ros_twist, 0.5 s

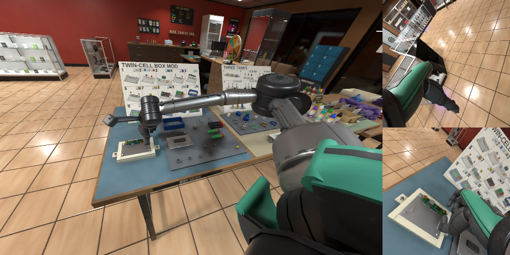R 535 -194 38, 6 0 -100, 97 -25 5, 15, tips 17 26 107, 17 68 108, 6 43 74, -10 40 65, -21 39 59. L 477 359 298, 0 0 -100, -85 -53 0, 96, tips 15 12 123, 21 -106 124, 4 -106 125, -13 -107 122, -28 -104 102. Base. Head -40 30. Camera 130 -58 400, 59 -56 -59, -64 -76 9

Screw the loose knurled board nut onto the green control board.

right_twist: {linear: {x: 0.001, y: 0.001, z: 0.001}, angular: {x: -0.03, y: 0.01, z: 0.62}}
right_gripper: {position: 0.014}
right_thumb: {thumb_x: 0.000, thumb_y: 0.000, thumb_z: 0.000}
right_index: {index_x: 0.000, index_y: 0.000, index_z: 0.000}
right_middle: {middle_x: 0.000, middle_y: 0.000, middle_z: 0.000}
right_ring: {ring_x: 0.000, ring_y: 0.000, ring_z: 0.000}
right_little: {little_x: 0.000, little_y: 0.000, little_z: 0.000}
left_twist: {linear: {x: 0.000, y: 0.000, z: 0.000}, angular: {x: 0.00, y: 0.00, z: 0.00}}
left_gripper: {position: 0.096}
left_thumb: {thumb_x: 0.000, thumb_y: 0.000, thumb_z: 0.000}
left_index: {index_x: 0.000, index_y: 0.000, index_z: 0.000}
left_middle: {middle_x: 0.000, middle_y: 0.000, middle_z: 0.000}
left_ring: {ring_x: 0.000, ring_y: 0.000, ring_z: 0.000}
left_little: {little_x: 0.000, little_y: 0.000, little_z: 0.000}
cmd_vel: {linear: {x: 0.000, y: 0.000}, angular: {z: 0.000}}
head: {pan: 0.00, tilt: 0.00}
